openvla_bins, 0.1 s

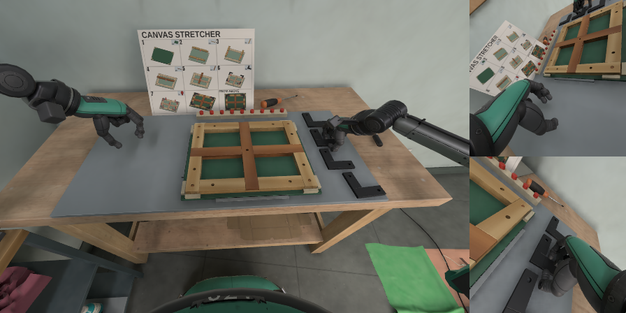R 325 -46 628, -1 64 77, -6 -76 64, 13, tips 17 26 106, 18 65 108, 6 43 72, -10 40 64, -21 39 58. L -288 -50 481, 0 65 76, -67 57 -48, 41, tips 15 -18 124, 24 -74 125, 6 -75 126, -10 -40 66, -21 -39 59. Base. Head -3 46. Camera 463, 0 -64 -77

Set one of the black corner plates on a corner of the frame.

128 126 126 128 128 128 0 128 129 127 128 127 128 128 128 127 128 128 127 128 128 128 128 128 128 128 128 128 110 128 128 128 128 128 128 128 128 128 128 128 128 128 128 128 128 128 128 128 128
